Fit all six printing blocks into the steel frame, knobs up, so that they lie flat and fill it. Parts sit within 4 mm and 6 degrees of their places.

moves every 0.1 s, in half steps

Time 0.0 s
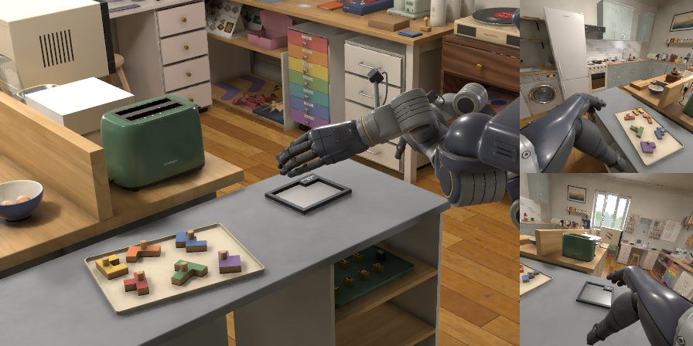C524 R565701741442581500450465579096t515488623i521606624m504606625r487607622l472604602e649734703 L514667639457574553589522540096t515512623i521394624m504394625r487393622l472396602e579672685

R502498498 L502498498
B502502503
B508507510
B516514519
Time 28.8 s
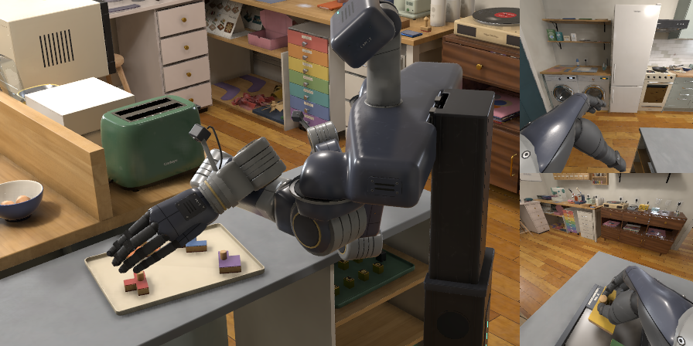C524 R523742794458583537567500574003t515534624i516560625m507545563r490543556l478542551e544741689 L441667559436574521553522582096t515512623i521394624m504394625r487393622l472396602e471672632

R498502500496498498500
R500506500496498498500
R502510498
R501508494
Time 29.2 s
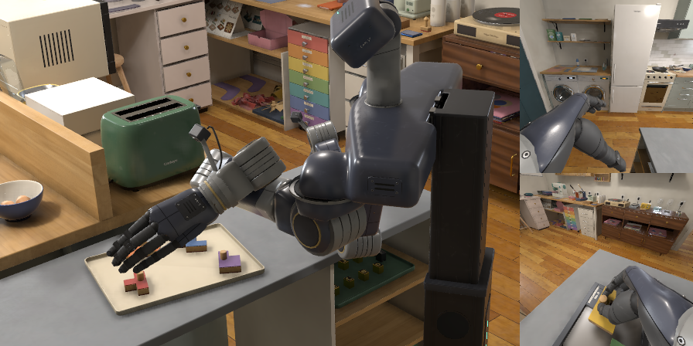C524 R523744794459584534566501575003t515534624i516560625m507545563r490543556l478542551e544740690 L441667559436574521553522582096t515512623i521394624m504394625r487393622l472396602e471672632

R499504492
R499504494
R502508496
R502512500
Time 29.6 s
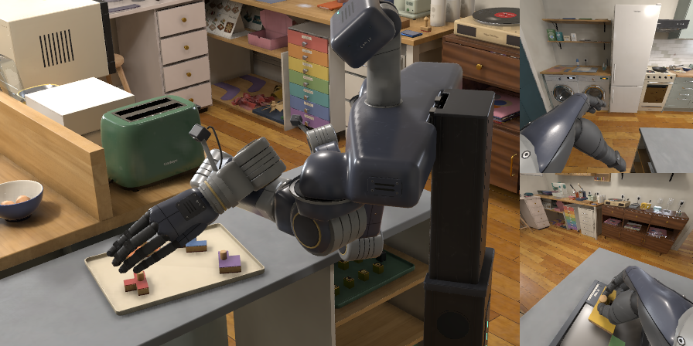C524 R523746793459584534566501575003t515534624i516560625m507545563r490543556l478542551e544741688 L441667559436574521553522582096t515512623i521394624m504394625r487393622l472396602e471672632

R500510502
R502506500
R502504498
hold
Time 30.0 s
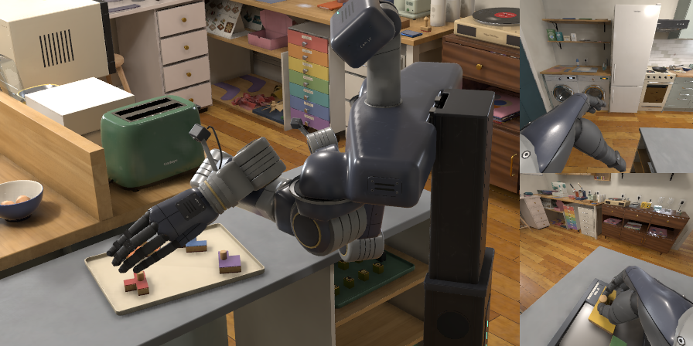C524 R523748793459584534566501575003t515534624i516560625m507545563r490543556l478542551e545741687 L441667559436574521553522582096t515512623i521394624m504394625r487393622l472396602e471672632

hold
hold
Rt500505499i500495499
R502500498t501500500i500499500
Rt500498500i500501500
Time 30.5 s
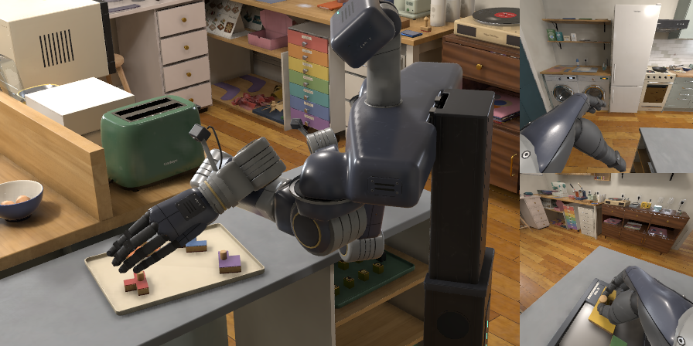C524 R523748793459584535566501575005t515533625i516561625m507545563r490543556l478542551e545741687 L441667559436574521553522582096t515512623i521394624m504394625r487393622l472396602e471672632

R502496498t500497500i500503500
R500482498t500496500i500504500
R498464496t500492500i500508500m500500502r500499502l500499501
R482446481t500492500i500507500m500500504r501496504l500500503
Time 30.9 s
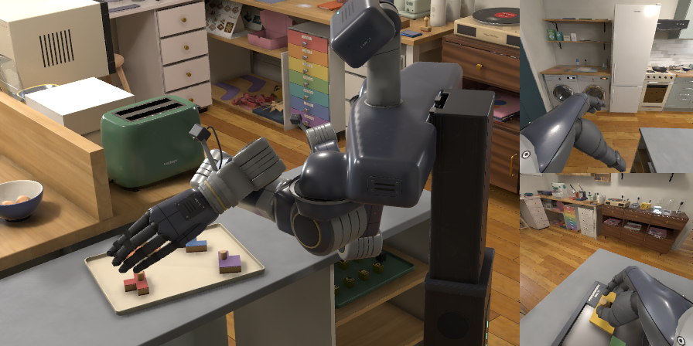C524 R522743793459584535566501575014t515527625i516567625m507545564r490543557l478541552e544740689 L441667559436574521553522582096t515512623i521394624m504394625r487393622l472396602e471672632

R462438461i499506500m500498507r500499505l500499503
R443456443500498500500m500498508r500499503l501498506
R430478432500496500500m500499507r500500506
R425492428500496500500t500499500l500500503
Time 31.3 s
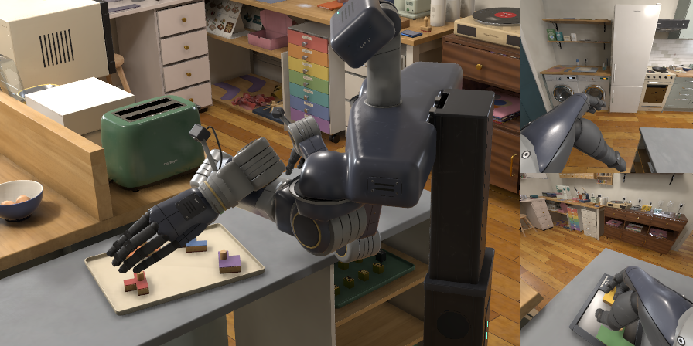C524 R509735780458584534565501576019t515523624i515571625m507543573r490540563l478539558e542740688 L441667559436574521553522582096t515512623i521394624m504394625r487393622l472396602e471672632

R425498428500496500500r500499504l500500502
R425500428500496500500r500500502
R425500428500496500500
R425498428500496502500l501500501
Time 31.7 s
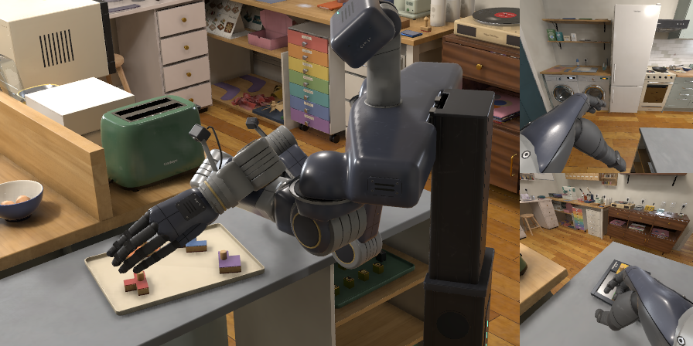C524 R492735765457584534563501578020t515523624i515571625m507543574r490540566l478539559e542741684 L441667559436574521553522582096t515512623i521394624m504394625r487393622l472396602e471672632

R425498428500496502500
R425500428500496500500
R425500428500496500500
R425498428500496500500
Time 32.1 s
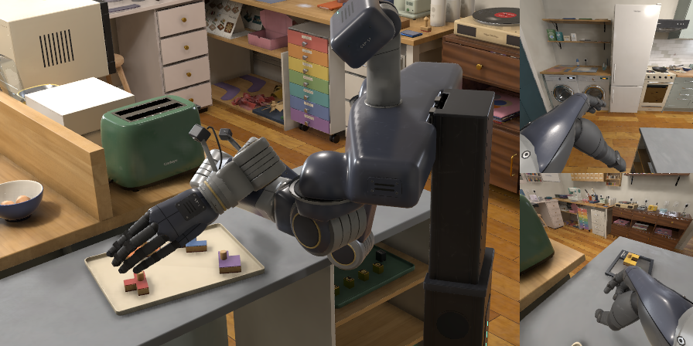C524 R475735749456584533561500580020t515523624i515571625m507543574r490540566l479539559e538741683 L441667559436574521553522582096t515512623i521394624m504394625r487393622l472396602e471672632

R427498428500496500500
R427498428500496500500
R426500430500496500500e457486508
R426500430
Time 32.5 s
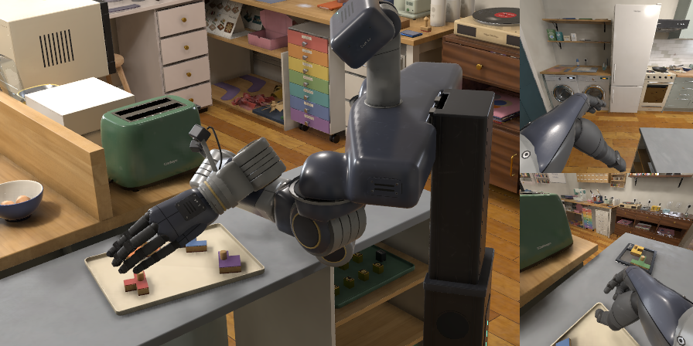C524 R459735733456584533559500581020t515523624i515571625m507543574r490540566l479539559e530738683 L441667559436574522553522582096t515512623i521394624m504394625r487393622l472396602e471672632

R430502430500496500500
R436508437
R449514450
R467518467498498502500
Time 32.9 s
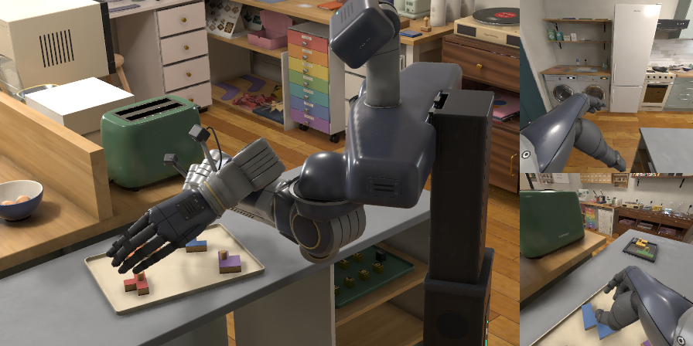C524 R446738721455583532558499582020t515523624i515571625m507543574r490540566l479539559e521735682 L441667559436574522553522582096t515512623i521394624m504394625r487393622l472396602e471672632

R484520481
R495516494500498500500
R500508498
R502502500
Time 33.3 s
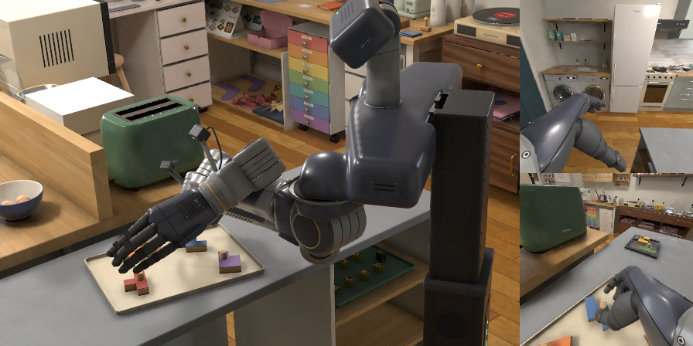C524 R444740719455583532557500582020t515523624i515571625m507543574r490540566l479539559e521735681 L441667559436574522553522582096t515512623i521394624m504394625r487393622l472396602e471672632

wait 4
R502500500
hold
hold
hold
R504510502t500505500i500495500
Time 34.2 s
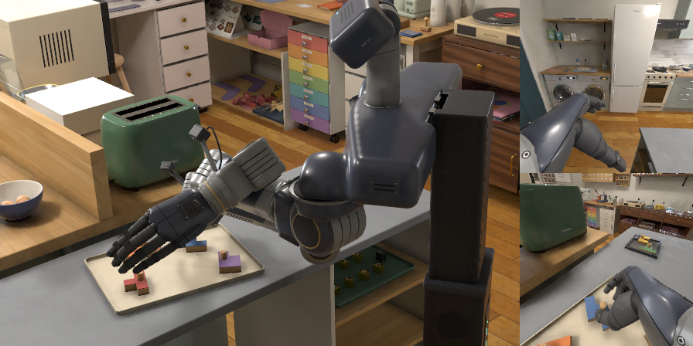C524 R444741720455583531557500582020t515523624i515571625m507543574r490540566l479539559e521735681 L441667559436574522553522582096t515512623i521394624m504394625r487393622l472396602e471672632

R504520502498500502500
R502526502t500505500i500494500
R502524500500500500500t500505500i500494500
R502518500t500504500i500494500
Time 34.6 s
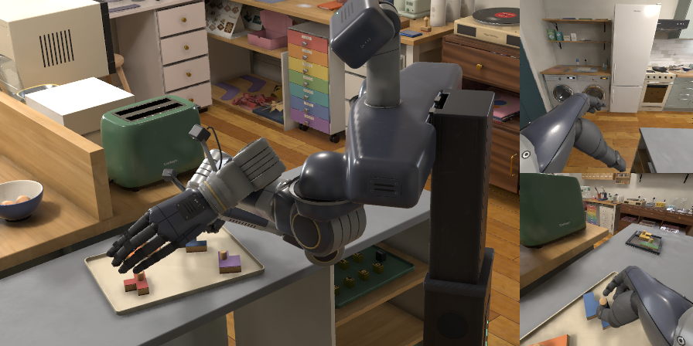C524 R445747720454584531557500582010t515529624i515564626m507543574r490540566l479539559e523736681 L441667559436574522553522582096t515512623i521394624m504394625r487393622l472396602e471672632

R502512498t500504500i501494500
R502506498t500504500i501494500
R502502500t500505500i501494500
Rt500501499i500498499
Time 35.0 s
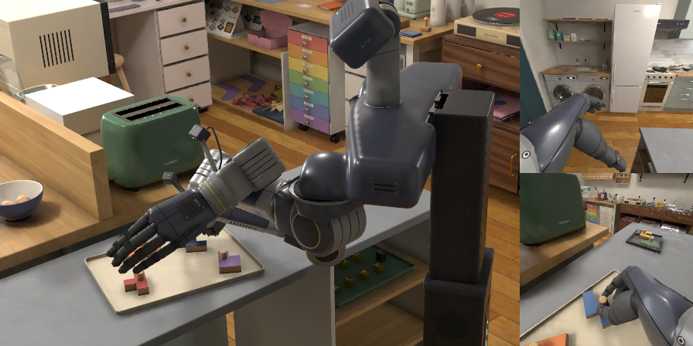C524 R445748720454583531557500582005t515532625i516559626m507543574r490540566l479539559e524736681 L441667559436574522553522582096t515512623i521394624m504394625r487393622l472396602e471672632

Rt500505498i501494498r500500499l500500499
Rt500510497i501491496m500500497r500500497l500500497
Rt501511497i502490497
Rm500500497r500500497
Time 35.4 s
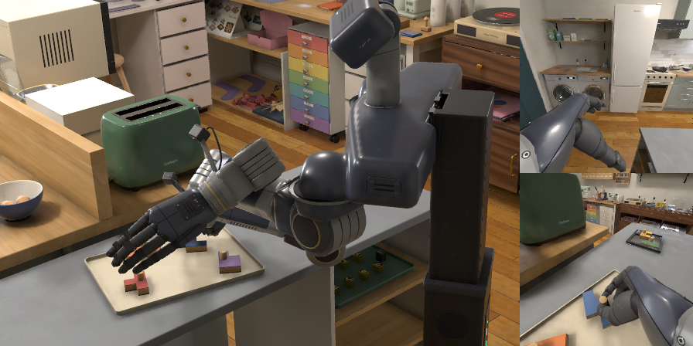C524 R445748720454583531557500582003t515533624i516559625m507544571r490540563l479539557e524736681 L441667559436574522553522582096t515512623i521394624m504394625r487393622l472396602e471672632

R502490498m500500497r500500497l501501498
R502478500m500500497l501501498
R504462502500498500500m500500497r500500497l501501498
R511450509500496500500m500500497r500500497l500500498
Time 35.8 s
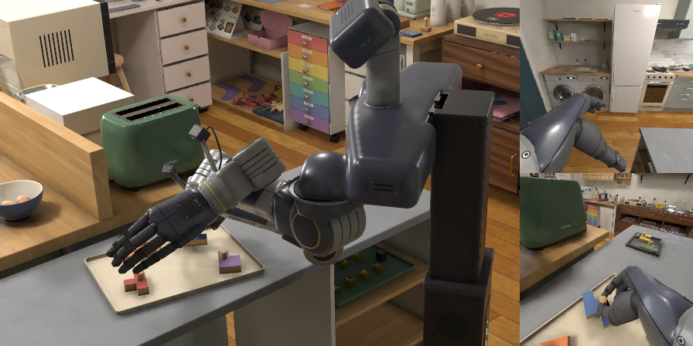C524 R445742720454584530556500583003t515533624i517559626m507544568r490540560l479541554e523736681 L441667559436574522553522582096t515512623i521394624m504394625r487393622l472396602e471672632

R535448531500488500500
R561454557500480500500m500500497r500501497l500500498
R577472572500478500500
R581488577500478502500
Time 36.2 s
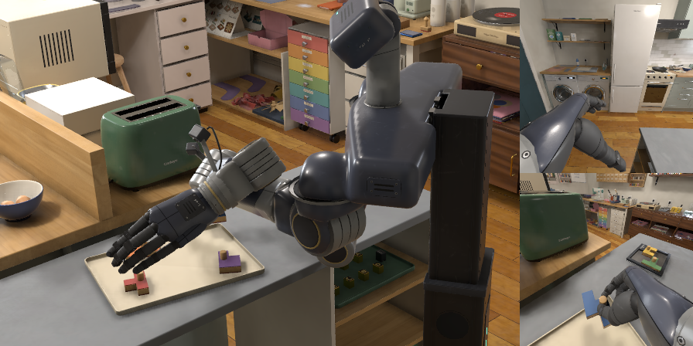C524 R458734733450584523543501590003t515533624i517559626m507544565r490541557l479540552e531738683 L441667559436574522553522582096t515512623i521394624m504394625r487393622l472396602e471672632

R581496577502476502500m500501498r499501499l500501499
R581498575502476500500
R581500575502476500500
R581500577502478500500r500501499l500501499
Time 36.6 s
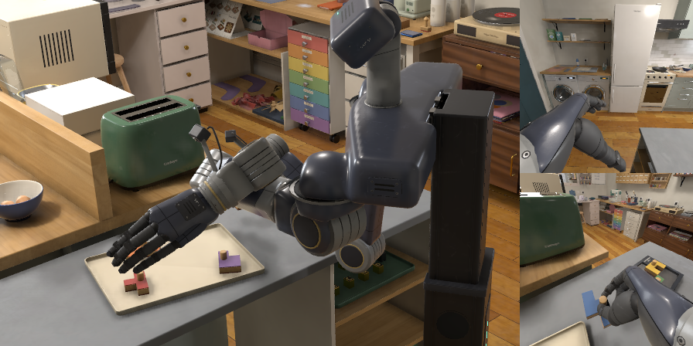C524 R475734750447583514526500597004t515533624i517559626m507545563r490542557l478541552e544742681 L441667559436574522553522582096t515512623i521394624m504394625r487393622l472396602e471672632

R583498577500478500500
R583498577500476500500
R581498575502476500500
R579500575502476500500
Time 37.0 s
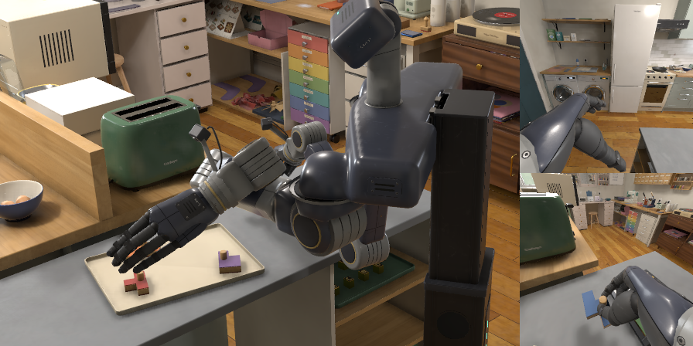C524 R492734767445583504508500600004t515533624i517559626m507545563r490542556l478542551e546742682 L441667559436574522553522582096t515512623i521394624m504394625r487393622l472396602e471672632

R579506575500476500500
R577512572500478500500
R559520555502484500500
R539526535502490500500t503510497r500501500
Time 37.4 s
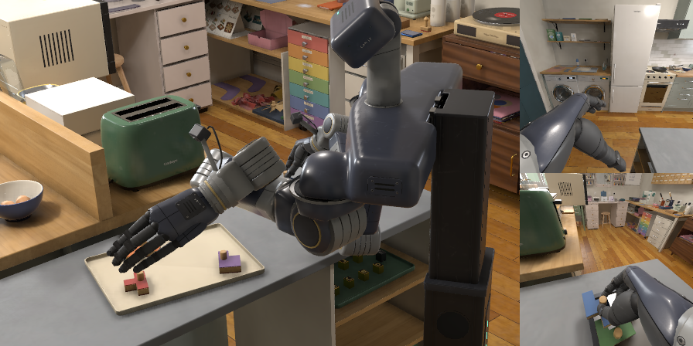C524 R507738781445583496494500600004t515533624i517559626m507545563r490542556l478542551e544740692 L441667559436574522553522582096t515512623i521394624m504394625r487393622l472396602e471672632

R519524514
R508516501
R502508498
R500504498
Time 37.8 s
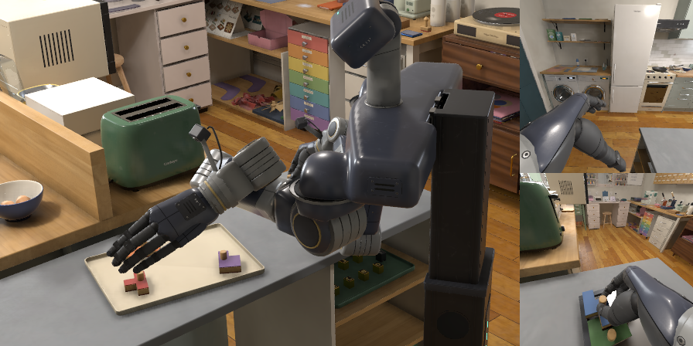C524 R508742782445583496493500600004t517533624i517559626m507545563r490543556l478542551e545740692 L441667559436574522553522582096t515512623i521394624m504394625r487393622l472396602e471672632

hold
hold
R502498498
Rt501509497
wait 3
R500496496
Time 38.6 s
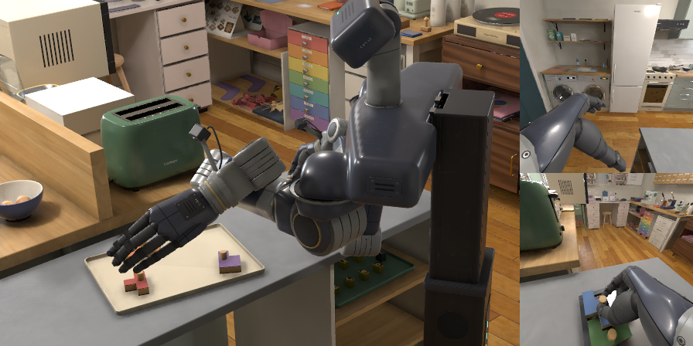C524 R508742782445583496493500600004t517533624i517559626m507545563r490543556l478542551e545740691 L441667559436574521553522582096t515512623i521394624m504394625r487393622l472396602e471672632

hold
hold
hold
R502502498504498500500
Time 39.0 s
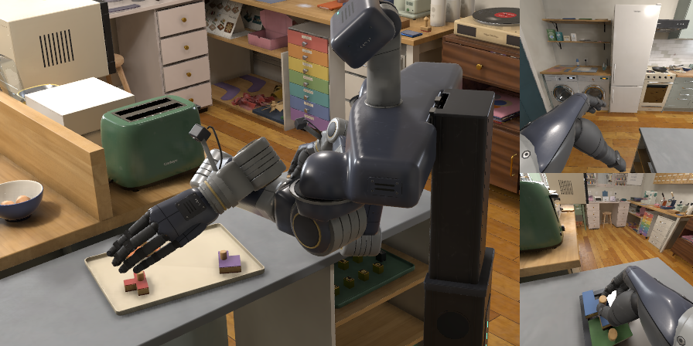C524 R508742782445583496493500600004t517533624i517559626m507545563r490543556l478542551e545740691 L441667559436574521553522582096t515512623i521394624m504394625r487393622l472396602e471672632

R502504498508496497500
R502504498
R502504498
R500502498
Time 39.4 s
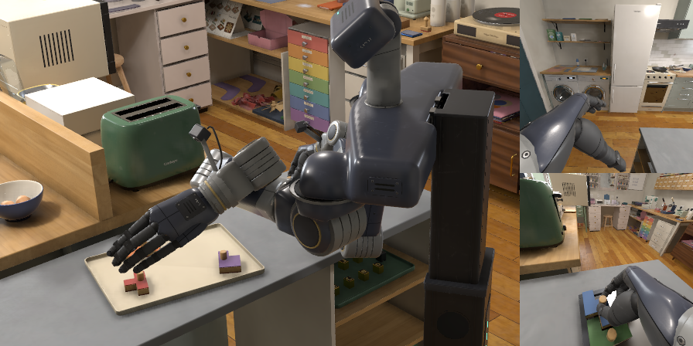C524 R508743782446584498491497600004t517533624i517559626m507545563r490543556l478542551e545741690 L441667559436574521553522582096t515512623i521394624m504394625r487393622l472396602e471672632

R500500496
hold
R502500496
R504500496t500509498i501490496
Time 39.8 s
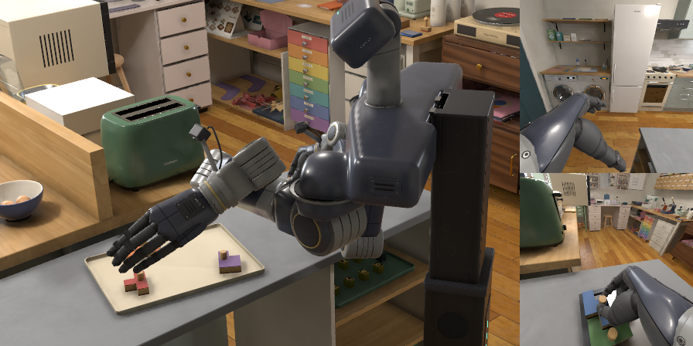C524 R508744781446584498491497600004t517533624i517559626m507545563r490543556l478542551e545741689 L441667559436574521553522582096t515512623i521394624m504394625r487393622l472396602e471672632

R504500498
R504502500
R504504500500502502500
R504504498
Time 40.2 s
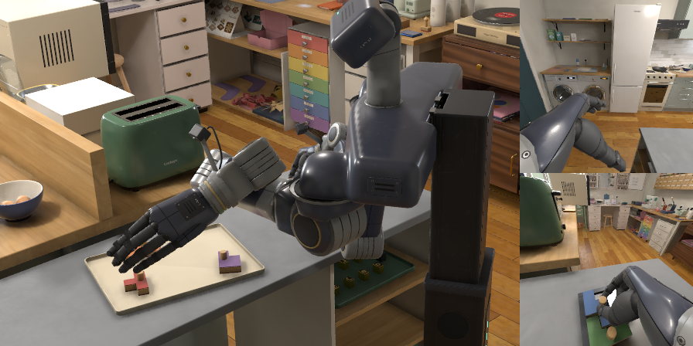C524 R509744782446584498492497600004t516532624i516558625m507545563r490543556l478542551e546741689 L441667559436574521553522582096t515512623i521394624m504394625r487393622l472396602e471672632

R502502496
R502500498
R502500500
R500500500
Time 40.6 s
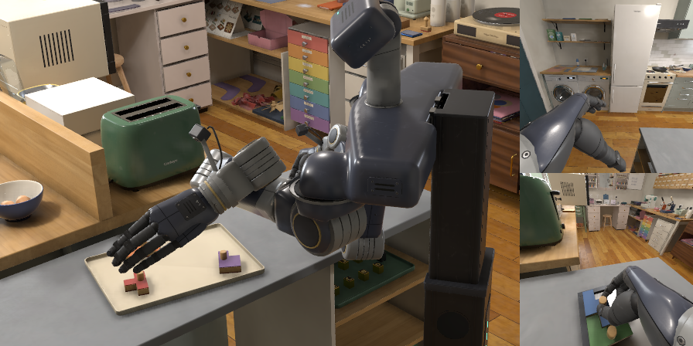C524 R509745782446584499492497600004t516532624i516558625m507545563r490543556l478542551e546741688 L441667559436574521553522582096t515512623i521394624m504394625r487393622l472396602e471672632

hold
R500500496
hold
R500506496
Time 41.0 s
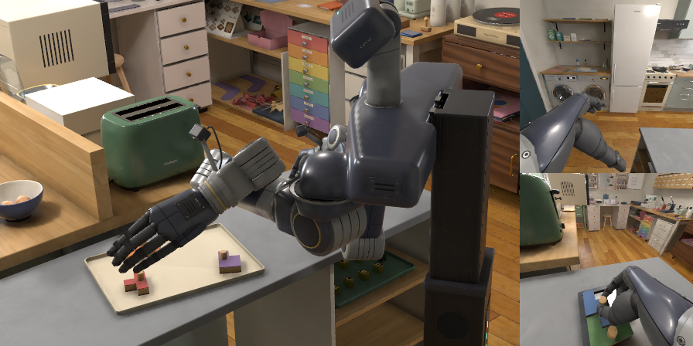C524 R508746782446584499492497600004t516532624i516558625m507545563r490543556l478542551e546741688 L441667559436574521553522582096t515512623i521394624m504394625r487393622l472396602e471672632

R502510498
R502508498500498500500
R502504498
hold
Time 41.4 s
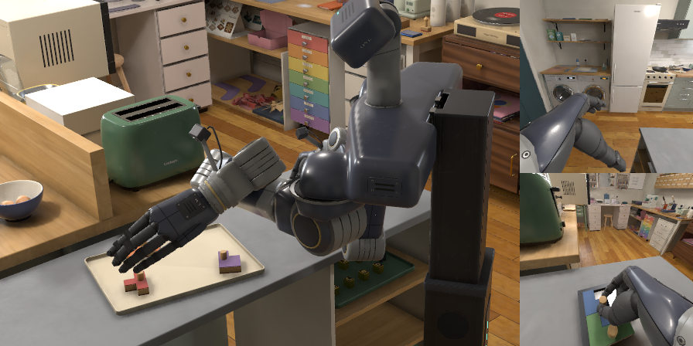C524 R508747781445584498491497600004t516532624i516558625m507545563r490543556l478542551e546741687 L441667559436574521553522582096t515512623i521394624m504394625r487393622l472396602e471672632

hold
hold
Rt500505499i500495499
R500500498t500499500i500499500
